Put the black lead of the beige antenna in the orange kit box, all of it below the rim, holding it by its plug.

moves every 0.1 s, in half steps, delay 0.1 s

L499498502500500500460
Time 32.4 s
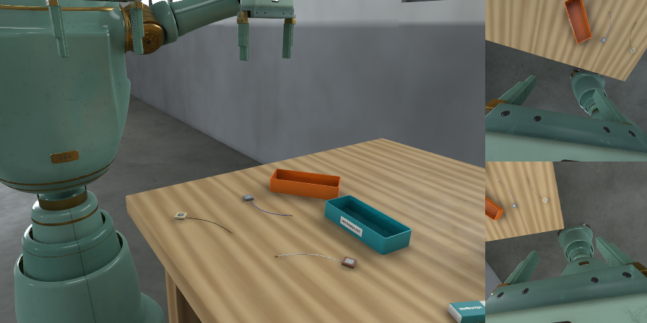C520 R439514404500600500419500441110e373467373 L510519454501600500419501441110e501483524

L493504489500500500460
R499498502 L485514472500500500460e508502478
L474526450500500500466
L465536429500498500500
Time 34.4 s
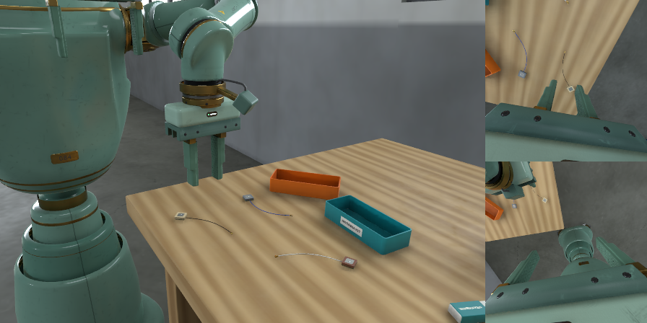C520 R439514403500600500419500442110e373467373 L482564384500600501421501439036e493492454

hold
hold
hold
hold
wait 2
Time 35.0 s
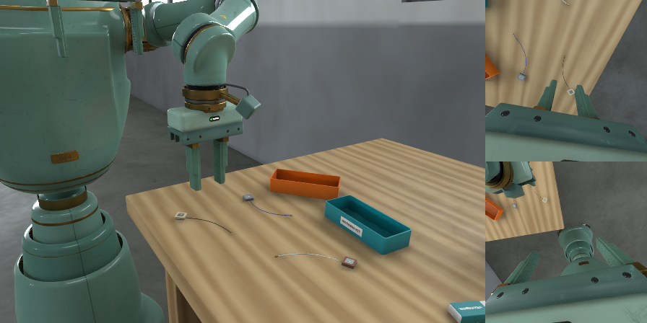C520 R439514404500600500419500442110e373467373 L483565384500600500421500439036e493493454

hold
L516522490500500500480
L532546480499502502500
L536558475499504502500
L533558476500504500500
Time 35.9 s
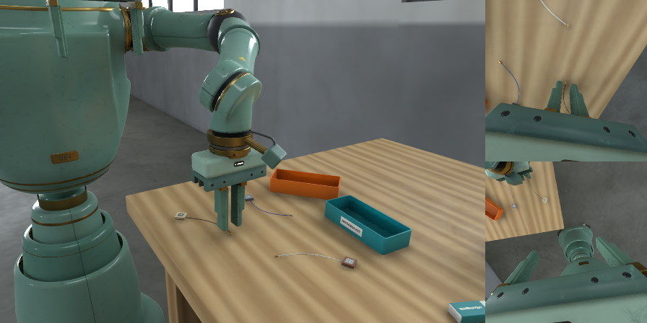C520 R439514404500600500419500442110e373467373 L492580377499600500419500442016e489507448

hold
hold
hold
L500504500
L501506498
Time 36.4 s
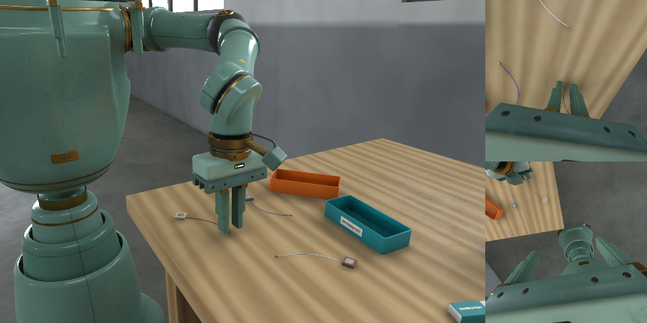C520 R439514404500600500419500441110e373467373 L492581377500600500419500442016e489507447

L501508498
L500508497
L500506497
L501506498
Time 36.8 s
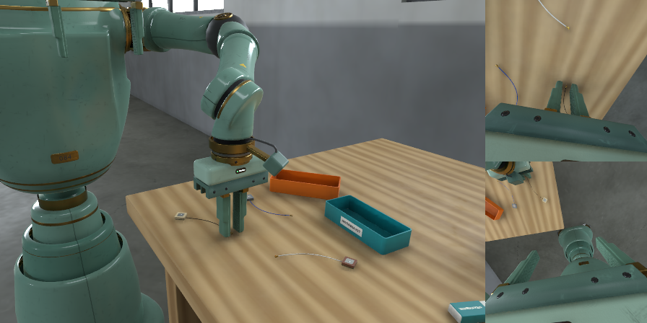C520 R439514404500600500419500442110e373467373 L493583377500600500419500442016e489509447

L503506500
L499498502
hold
hold
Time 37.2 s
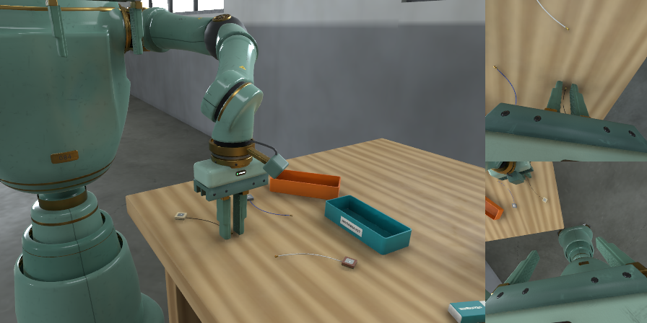C520 R438514404500600500419500442110e373467373 L493584377500600500419500442016e488509446

hold
hold
L500500500
L500500500500500500497
hold
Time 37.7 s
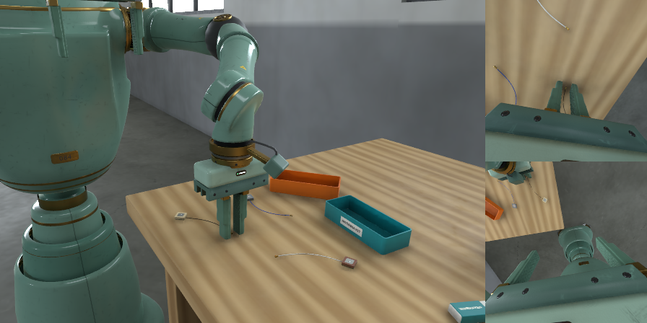C520 R439514404500600500419500442110e373467373 L493584376500600500419500442016e488509446

L500498500500500500497
L500498500500500500497
L499498502500500500497
hold
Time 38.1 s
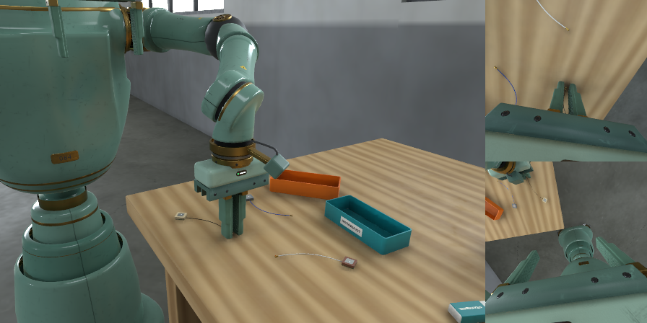C520 R439514404500600500419500442110e373467373 L493584376500600500419500442007e488509446

L500500500500500500497
L500500500
hold
hold
L499486502
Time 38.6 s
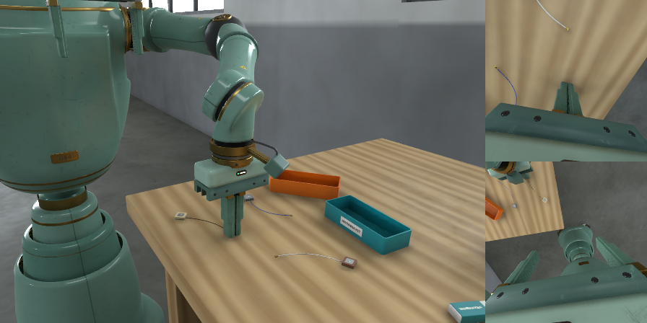C520 R439514404500600500419500442110e373467373 L493584376500600500419500442001e488509446

L499468502
L493450505
L484440510
L472426515500494500500
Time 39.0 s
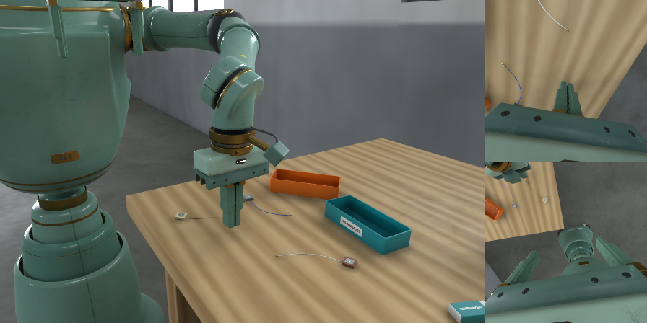C520 R439514403500600500419500442110e373467373 L492577377500600500419500442001e489505448

L462414521500486500500
L464408522500480500500
L469408521502476501500e501432521
L491414529502474501500e503434528
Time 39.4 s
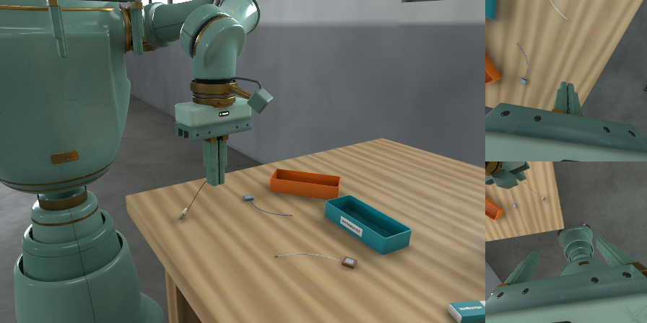C520 R439514404500600500419500442110e373467373 L486562380500600499423500436001e492493453

L516426540502472501500
L542452553502472501500
L563478565502474501500
L570494572502474501500
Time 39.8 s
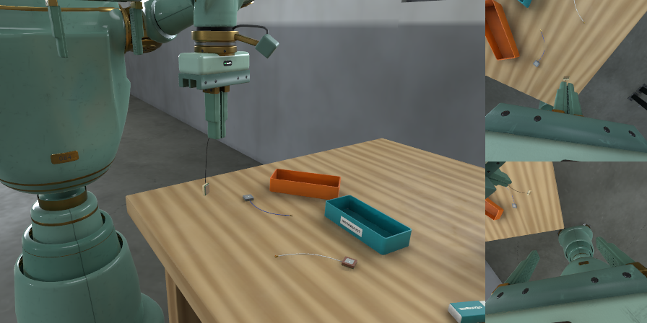C520 R438514403500600500419500442110e373467373 L487545387500600499437499422001e495482462

L570498572500472500500
L568500572501472498500
L566500571501474498500
L561500564500478500500
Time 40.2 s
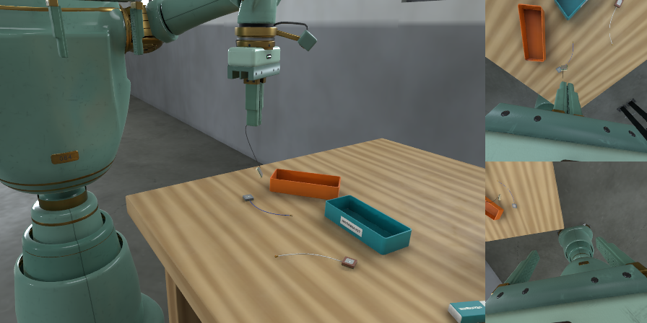C520 R439514404500600500419500442110e373467373 L504544405500600499457499410001e502482478

L555502556502484501500
L545500546
L535500537501498498500
L527500527
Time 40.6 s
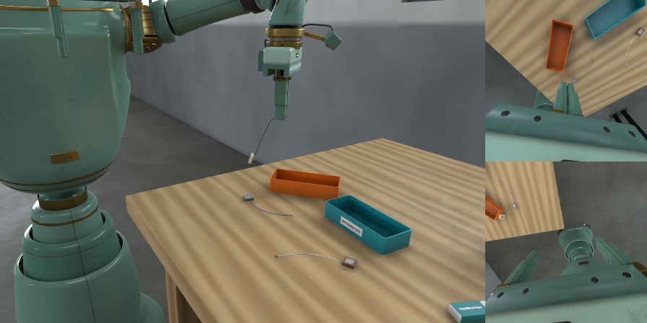C520 R439514404500600500419500441110e373467373 L516544417500600499468499405001e505484489

L517498520
L509498510
hold
hold
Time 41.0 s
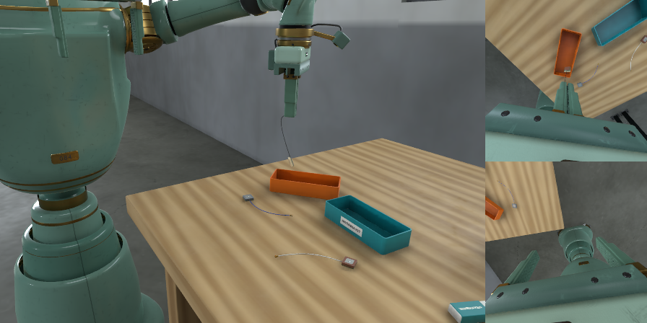C520 R439514404500600500419500442110e373467373 L521544422501600499469500405001e505485493

hold
L499500502
hold
hold
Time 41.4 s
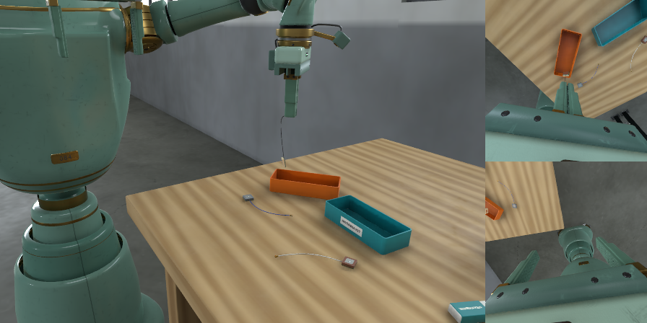C520 R439514404500600500419500442110e373467373 L521544422501600500469500405001e505485493

hold
hold
hold
hold
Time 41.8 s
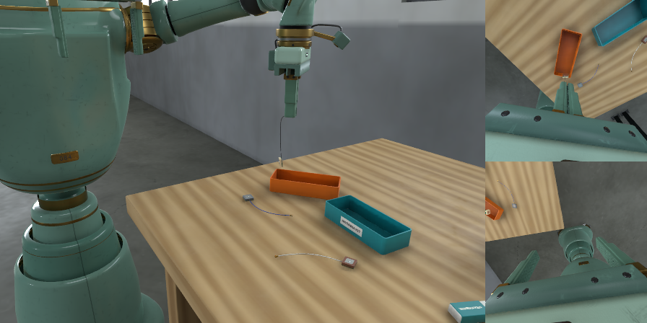C520 R439514404500600500419500441110e373467373 L521544422501600500469500405001e505485493

hold
hold
hold
hold
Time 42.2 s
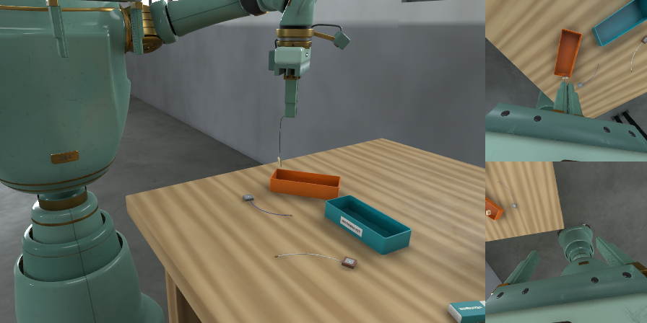C520 R439514404500600500419500442110e373467373 L521544422501600500469500405001e505485493

L504510501
L507526501
L507542501
L508552499
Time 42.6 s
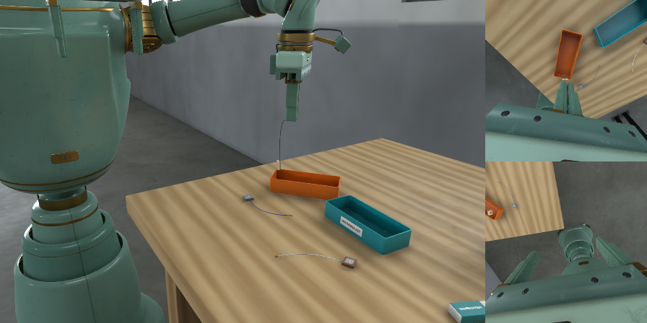C520 R438514404500600500419500442110e373467373 L522547422501600500468500405001e506486493

L519550495
L535540490
L544532485
L550528484500500500500
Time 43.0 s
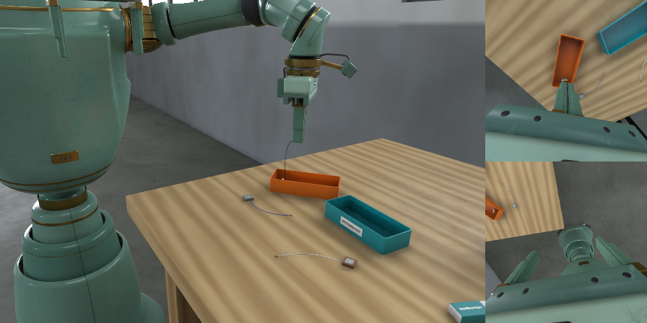C520 R439514404500600500419500442110e373467373 L526558420500600500469500405001e507492490

L550532484
L546538486
L537544487e494524464
L529550490
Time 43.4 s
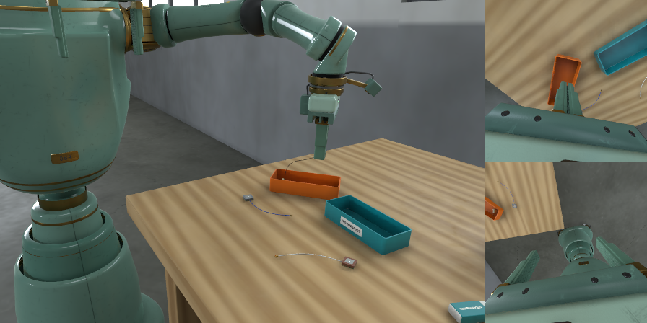C520 R439514404500600500419500442110e373467373 L537566417499600500469500405001e506497481

L521554494
L511556496
L504546498
L500532500
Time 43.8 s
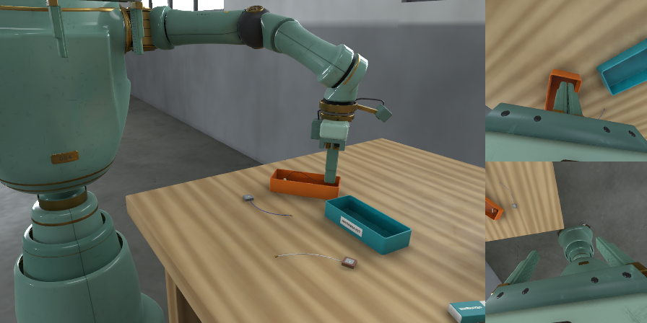C520 R439514404500600500419500441110e373467373 L542578415499600500469500405001e505504475

L500516500
hold
hold
hold
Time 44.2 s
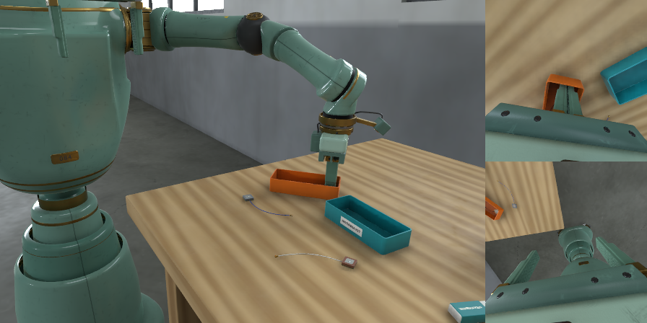C520 R439514404500600500419500442110e373467373 L542582415500600500469500405001e504507474

L499498502500500500517
hold
hold
hold
L500486500
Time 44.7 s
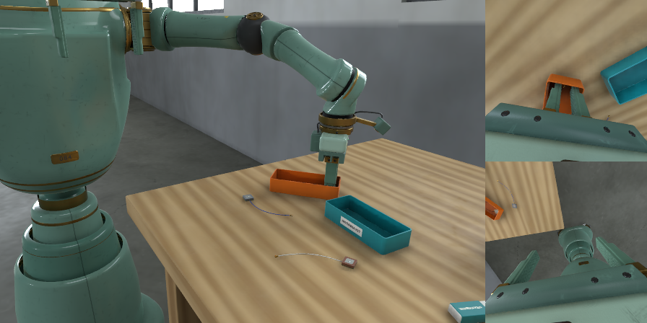C520 R439514404500600500419500442110e373467373 L542582415500600500469500405018e504507474

L500466500
L496442502
L490420502
L481410507e504446524
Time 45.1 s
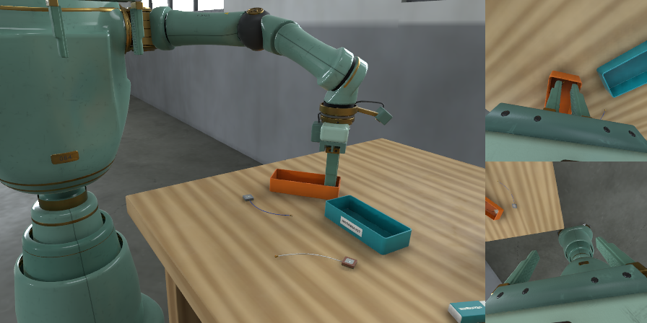C520 R439514404500600500419500442110e373467373 L542575415500600500468500405018e505503476

L467410512
L463422513
L467442512
L478464508
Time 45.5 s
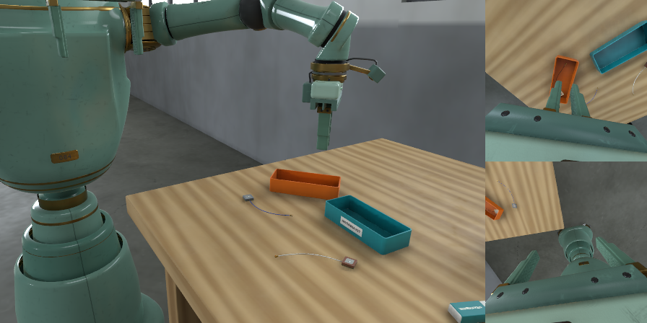C520 R438514404500600500419500441110e373467373 L536557417501600500468500405018e506492483

L489486504
hold
hold
hold
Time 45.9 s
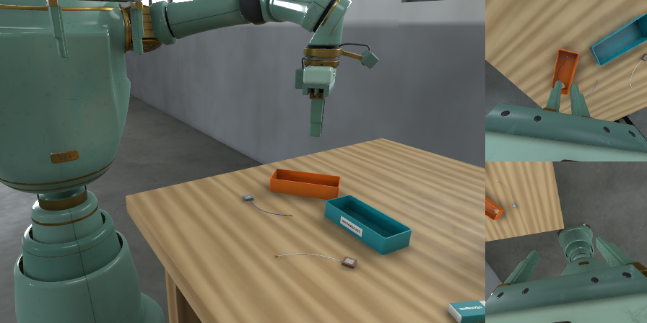C520 R439514404500600500419500442110e373467373 L533552418500600500469500405018e506490485

hold
hold
hold
hold
